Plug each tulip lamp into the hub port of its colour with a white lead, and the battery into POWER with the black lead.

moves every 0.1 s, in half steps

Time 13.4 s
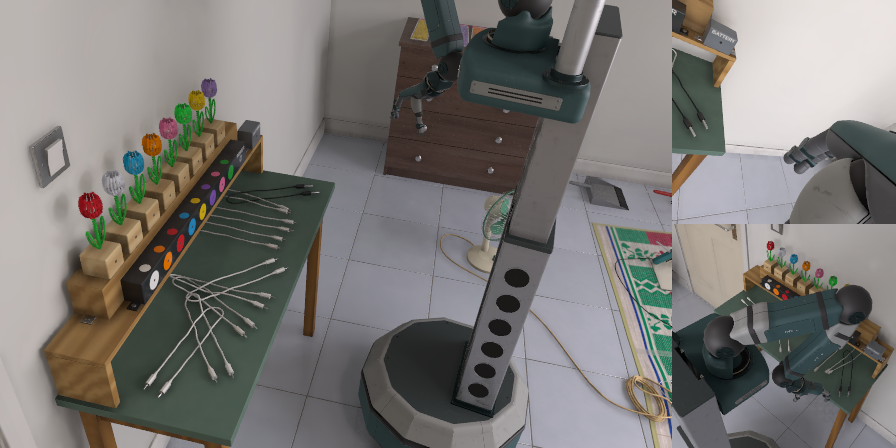C536 R567680629500600500443500582096t515488623i521606624m504606625e563549641

hold
R500502500
R500510500e500510500
R500520500e500520500
R500530500e500528500
R500536500e500536500
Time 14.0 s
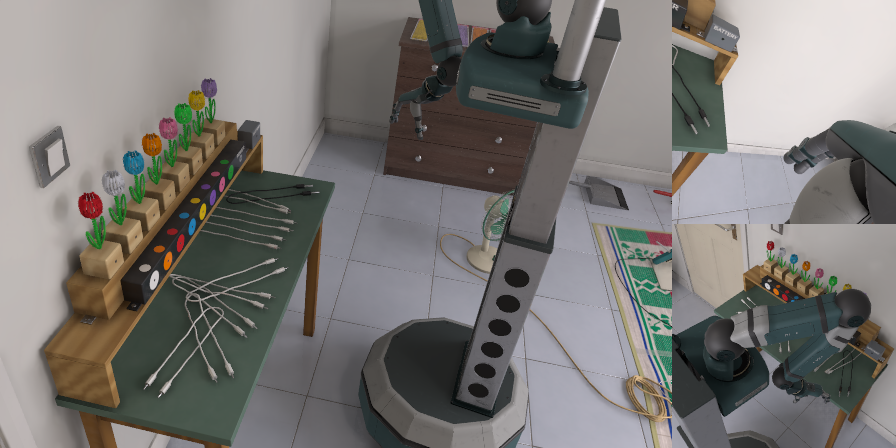C536 R567684629500600500443500582096t515488623i521606624m504606625e563553641

R500544500e499546501
R500548500e497550503
R500542500e499544501
R500534500e500534500
R500536500e500536500
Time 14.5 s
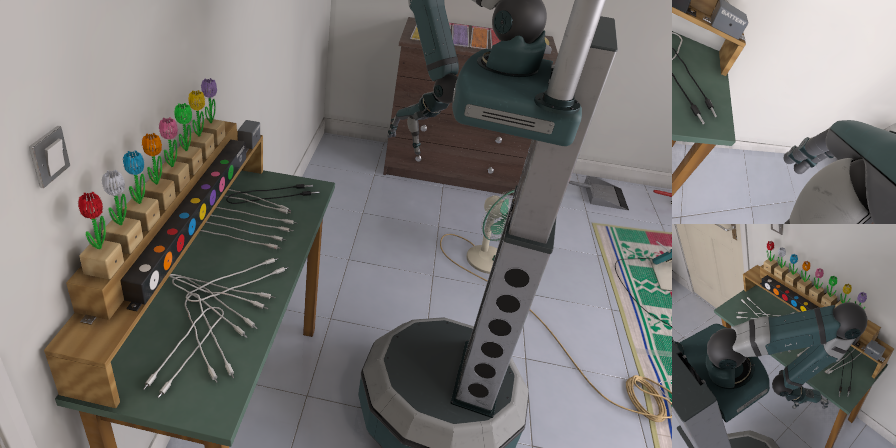C536 R567696629500600500443500582096t515488623i521606624m504606625e562565642

R500536500e500536500
R500534500e500534500
R500534500e500534500
R500536500e500536500
R500536500e500536500
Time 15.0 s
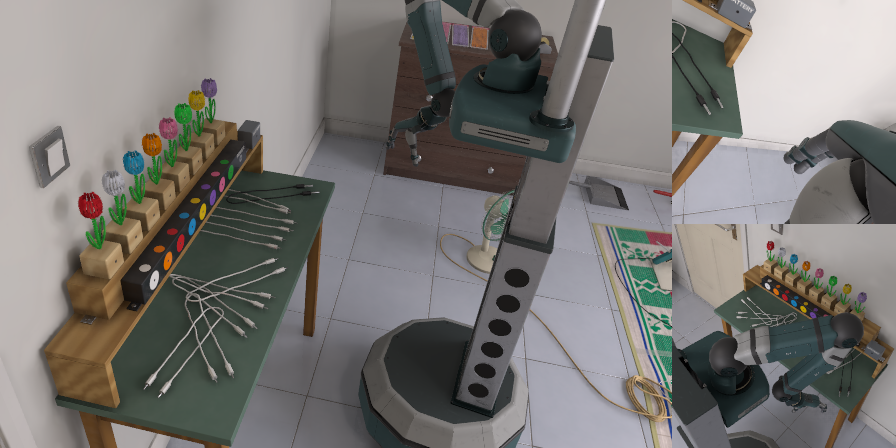C536 R567705629500600500443500582096t515488623i521606624m504606625e562575642

R500536500e500536500
R500536500e500536500
R500536500e500536500
R500536500e500536500
R500536500e500536500
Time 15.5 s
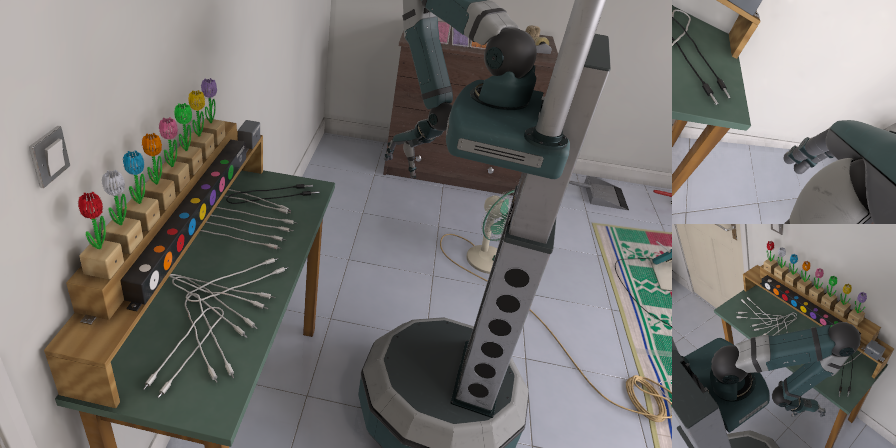C536 R567716629500600500443500582096t515488623i521606624m504606625e562585642

R500534500e501534499
R500536500e501536499
R500542500e500542500
R500542500e500544500
R500538500e500538500
